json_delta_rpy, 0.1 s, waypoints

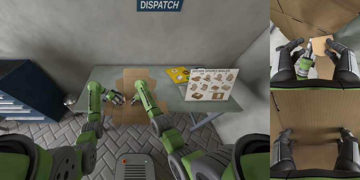R 559 -43 14, 1 0 -100, -1 100 0, 126, tips 18 -75 146, 18 75 146, -18 74 146, -18 -74 146. L 552 120 71, 0 -71 -71, 94 24 -24, 59, tips 18 38 147, 18 -38 147, -18 -38 147, -18 38 147. Base. Head 0 50. Camera 105 2 743, 64 0 -77, 0 -100 0

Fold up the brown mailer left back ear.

{"right": {"position": {"x": -4.2, "y": -2.0, "z": -16.3}, "rotation": {"roll": -0.1, "pitch": 0.4, "yaw": 0.5}, "grip": 0.94, "thumb": {"thumb_x": -1.0, "thumb_y": 16.2, "thumb_z": 4.5}, "index": {"index_x": 0.0, "index_y": -18.7, "index_z": 5.3}, "middle": {"middle_x": 0.0, "middle_y": -8.4, "middle_z": 3.7}, "ring": {"ring_x": 0.0, "ring_y": 5.9, "ring_z": 2.0}}, "left": {"position": {"x": 16.0, "y": -18.0, "z": -4.0}, "rotation": {"roll": -0.2, "pitch": 0.1, "yaw": 1.5}, "thumb": {"thumb_x": 0.0, "thumb_y": -0.7, "thumb_z": 0.3}, "index": {"index_x": 0.0, "index_y": -0.3, "index_z": 0.0}, "middle": {"middle_x": 0.0, "middle_y": -0.3, "middle_z": 0.0}, "ring": {"ring_x": 0.0, "ring_y": -2.5, "ring_z": 0.1}}, "base": {"forward": 0.0, "left": 0.8, "turn_left": 0.0}, "head": {"pan": 0.6, "tilt": -0.1}}
